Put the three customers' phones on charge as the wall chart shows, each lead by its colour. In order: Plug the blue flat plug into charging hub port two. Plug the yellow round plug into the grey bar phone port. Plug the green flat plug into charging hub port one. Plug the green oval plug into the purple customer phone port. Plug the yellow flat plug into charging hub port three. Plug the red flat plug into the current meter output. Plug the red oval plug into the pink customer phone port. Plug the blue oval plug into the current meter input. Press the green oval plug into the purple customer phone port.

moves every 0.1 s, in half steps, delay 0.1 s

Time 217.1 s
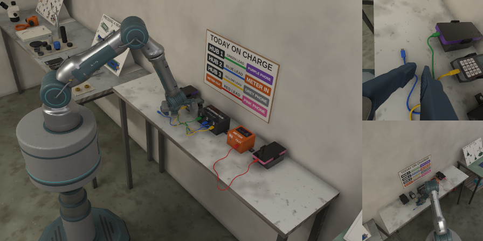C536 R493784659491576564599500514016e456651608

hold
R497498499
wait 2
R498500501
R498502501
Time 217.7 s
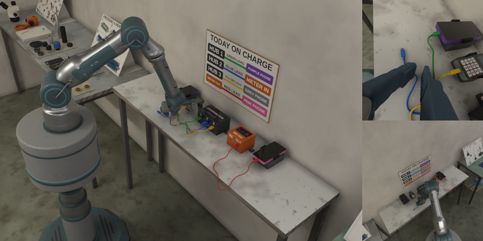C536 R493785659491576564599500514016e456651608

R498504501
R497504499
R497502499
R497502499
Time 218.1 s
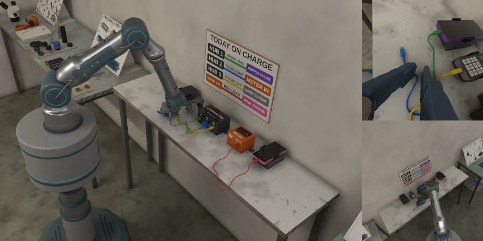C536 R493786659491576564599500514016e456652608

R498504501
R498504501
R499502498
R499502498
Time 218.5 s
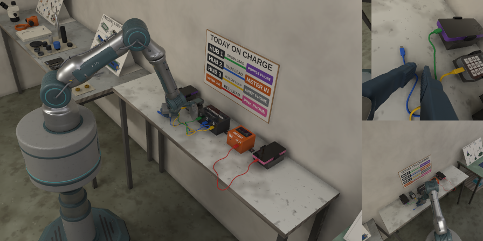C536 R493787659491576564599500514016e457653608

R497504499
R498498501
hold
hold
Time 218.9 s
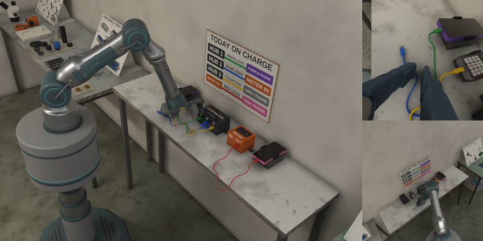C536 R493787659491576564599500514016e457653608

R497498499
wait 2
R491498496
R483498489499502498500
R472498481
R462498475
